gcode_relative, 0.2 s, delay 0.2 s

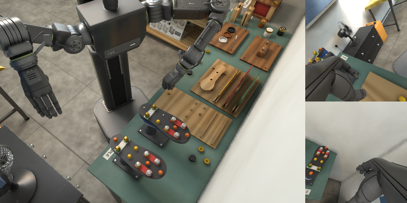R 434 -368 476, 0 0 -100, 100 0 0, 81, tips 13 -10 103, 18 89 104, 3 90 105, -11 90 102, -24 88 86. L 372 115 149, 0 0 -100, 4 100 0, 15, tips 13 -20 105, 12 -59 105, 6 -37 62, -8 -33 56, -18 -32 50. Base. Camera 891 -315 1015, -47 30 -83, 52 85 2

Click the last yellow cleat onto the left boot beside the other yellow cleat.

T2 G91 G1 X-8.7 Y8.9 Z-20.2 A0.4 B0.1 C-2.4 S15.3
